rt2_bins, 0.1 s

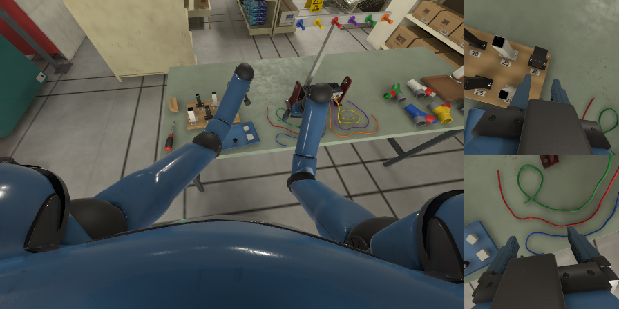R 623 -270 119, 34 0 -94, 0 -100 0, 94. L 768 27 134, 51 16 -84, 32 -95 1, 40. Camera 95 4 697, 48 3 -88, 6 -100 0

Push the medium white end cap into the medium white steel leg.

0 128 128 128 128 128 128 0 113 120 122 127 131 137 147
